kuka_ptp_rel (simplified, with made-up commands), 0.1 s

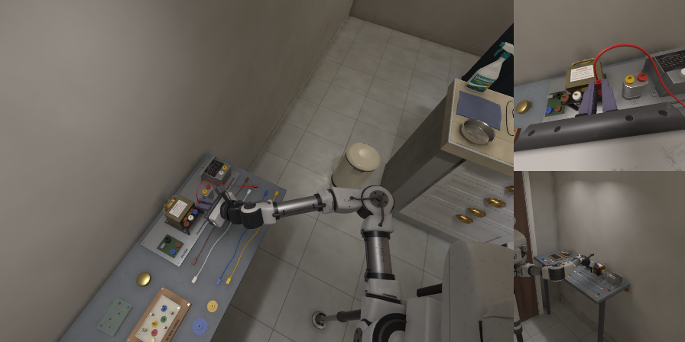R joints 80 101 -96 113 43 -39 67, 848 -201 122, 86 -7 -50, -8 -100 0, 10. Torso joints 608. Base. Camera 575 115 960, 15 -53 -84, -92 -38 7

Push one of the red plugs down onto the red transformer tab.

PTP_REL {A1 -0.11, A2 -0.33, A3 -0.15, A4 -0.13, A5 -0.34, A6 -0.02, A7 0.00}
GRIP(0.3)
